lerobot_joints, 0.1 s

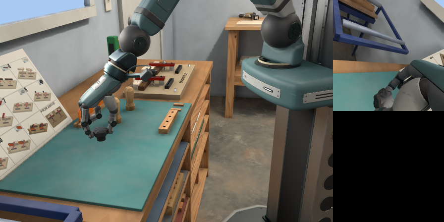R joints -10 32 108 2 0, 644 119 931, 0 1 -100, 98 17 0, 19, tips 15 23 124, 16 70 125, 6 44 63. Torso joints 638. Base. Camera 671 857 1284, -24 -89 -39, -96 27 -3
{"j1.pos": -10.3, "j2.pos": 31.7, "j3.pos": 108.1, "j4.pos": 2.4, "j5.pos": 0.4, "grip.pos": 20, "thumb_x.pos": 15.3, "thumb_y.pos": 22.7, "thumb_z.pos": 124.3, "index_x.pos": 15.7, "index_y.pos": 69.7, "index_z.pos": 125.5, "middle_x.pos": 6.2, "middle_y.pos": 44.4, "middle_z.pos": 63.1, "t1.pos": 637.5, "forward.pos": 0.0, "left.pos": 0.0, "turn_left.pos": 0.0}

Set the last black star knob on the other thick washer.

{"j1.pos": -5.8, "j2.pos": 29.8, "j3.pos": 105.9, "j4.pos": 7.0, "j5.pos": 0.2, "grip.pos": 4, "thumb_x.pos": 16.5, "thumb_y.pos": 38.7, "thumb_z.pos": 121.2, "index_x.pos": 17.4, "index_y.pos": 53.2, "index_z.pos": 121.4, "middle_x.pos": 6.2, "middle_y.pos": 44.4, "middle_z.pos": 63.0, "t1.pos": 637.5, "forward.pos": 0.1, "left.pos": 0.0, "turn_left.pos": 0.0}
